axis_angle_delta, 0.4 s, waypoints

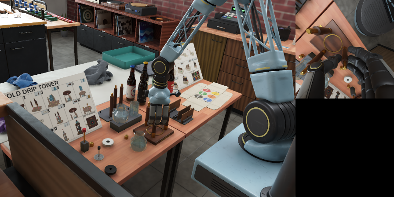R 548 -31 124, 0 0 -100, -78 63 0, 17, tips 0 -21 176, 30 17 178, 0 20 178, -30 18 178. Base. Camera -95 791 772, 58 -67 -46, -72 -69 10

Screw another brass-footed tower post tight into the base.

position: 0.0 0.1 -0.1; rotation: 0.00 0.00 -1.00 20.2; gripper: 0.0; thumb: 0.0 2.1 -0.9; index: 0.0 -1.1 -0.4; middle: 0.0 -1.4 -0.5; ring: 0.0 -1.1 -0.4
base: -0.1 0.0 0.0
